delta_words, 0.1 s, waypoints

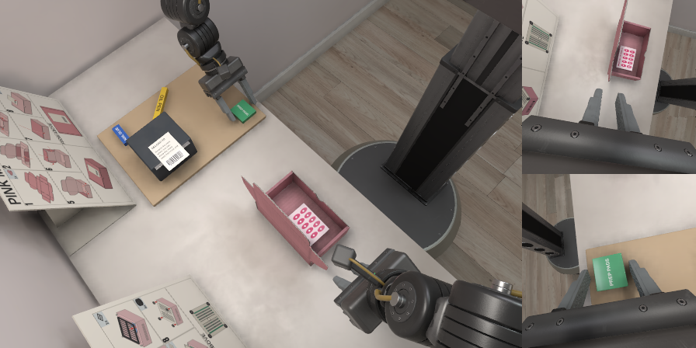R -112 834 554, 39 82 -42, -73 0 -68, 64. L 95 637 93, -27 91 32, 75 0 66, 23. Base. Camera 864, -7 91 40, 100 7 0

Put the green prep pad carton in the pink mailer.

R near 1 close 3 L near 1 tipaway 0 B500500500
